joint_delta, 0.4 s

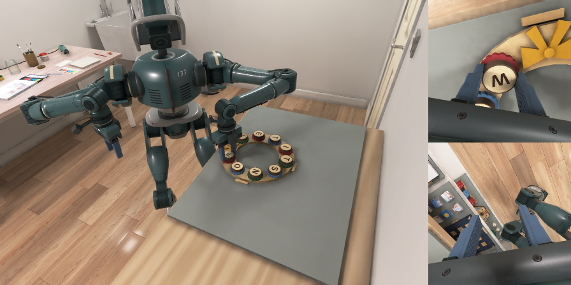R joints 99 58 -78 119 -76 104 -60, 373 -233 156, 0 0 -100, -84 -54 0, 54. L joints 93 50 -93 120 -90 88 94, 390 179 48, 2 0 -100, -41 91 -1, 44. Torso joints 256. Base. Camera 1196 -4 760, -78 13 -62, 21 97 -7

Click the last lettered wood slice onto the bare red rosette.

R499500500501499499500500 L498501499500498499498515 B500500500
